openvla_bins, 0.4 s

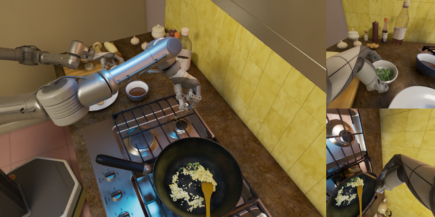R 94 5 862, 16 99 -2, 78 -12 61, 0, tips 18 40 122, 20 55 124, 7 47 71, -11 45 63. L -252 -205 1330, 51 80 31, -72 59 -36, 76, tips 11 -5 134, 26 -100 136, 7 -94 135, -11 -47 60. Camera 1814, 1 -65 -76

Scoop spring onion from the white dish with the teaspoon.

102 82 175 131 104 122 1 128 128 128 128 128 128 128 128 128 128 128 128 128 128 128 128 128 128 149 128 128 128 128 128 128 128 128 128 128 128 128
